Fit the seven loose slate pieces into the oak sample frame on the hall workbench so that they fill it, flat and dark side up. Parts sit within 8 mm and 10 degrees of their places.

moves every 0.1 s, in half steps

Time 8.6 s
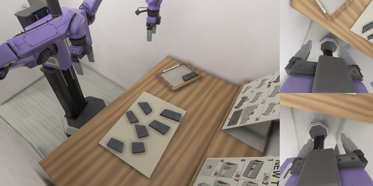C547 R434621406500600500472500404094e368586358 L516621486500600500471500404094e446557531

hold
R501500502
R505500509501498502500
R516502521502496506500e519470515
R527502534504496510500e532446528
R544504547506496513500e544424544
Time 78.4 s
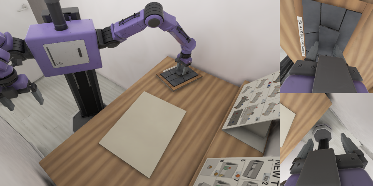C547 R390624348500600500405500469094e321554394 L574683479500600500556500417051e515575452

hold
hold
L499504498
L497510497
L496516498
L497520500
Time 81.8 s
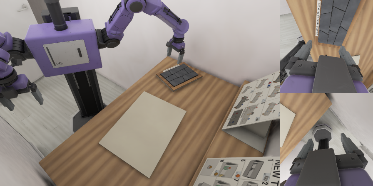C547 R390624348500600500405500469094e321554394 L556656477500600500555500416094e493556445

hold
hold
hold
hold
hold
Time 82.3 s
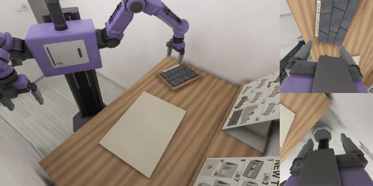C547 R390624348500600500405500469094e321554394 L556656477500600500555500416094e493556445

done
